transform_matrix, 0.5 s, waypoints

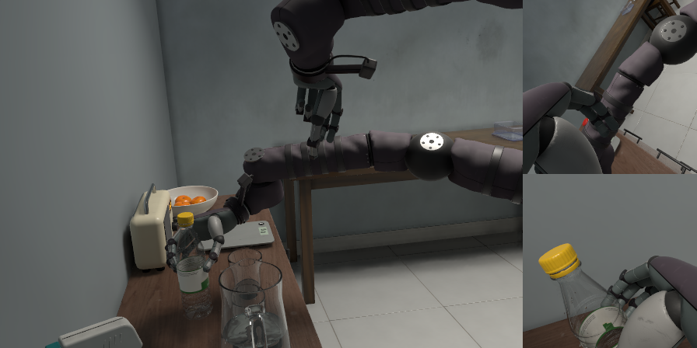R 759 179 944, -34 78 -52, 91 42 3, 49, tips 18 9 140, 21 72 141, 4 74 141, -12 71 136, -28 68 120. L 530 51 1187, 23 -11 -97, -26 95 -17, 61, tips 15 -4 140, 24 -80 141, 6 -80 140, -9 -32 70, -23 -31 63. Camera 115 723 1358, 61 -74 -27, -78 -62 -6
right matrix: -0.243 0.908 -0.340 0.759 0.465 0.417 0.781 0.179 0.852 0.032 -0.523 0.944; gripper: 0.049; thumb: 0.018 0.009 0.140; index: 0.021 0.072 0.141; middle: 0.004 0.074 0.141; ring: -0.012 0.071 0.136; little: -0.028 0.068 0.120
left matrix: -0.939 -0.258 0.226 0.530 -0.288 0.952 -0.108 0.051 -0.187 -0.167 -0.968 1.187; gripper: 0.061; thumb: 0.015 -0.004 0.140; index: 0.024 -0.080 0.141; middle: 0.006 -0.080 0.140; ring: -0.009 -0.032 0.070; little: -0.023 -0.031 0.063

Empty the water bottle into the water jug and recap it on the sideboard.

right matrix: -0.233 0.912 -0.337 0.759 0.465 0.409 0.785 0.184 0.854 0.026 -0.519 0.910; gripper: 0.034; thumb: 0.018 0.042 0.133; index: 0.020 0.053 0.136; middle: 0.004 0.063 0.138; ring: -0.012 0.067 0.135; little: -0.028 0.069 0.120
left matrix: -0.939 -0.258 0.226 0.530 -0.288 0.952 -0.108 0.051 -0.187 -0.166 -0.968 1.187; thumb: 0.015 -0.005 0.139; index: 0.024 -0.081 0.140
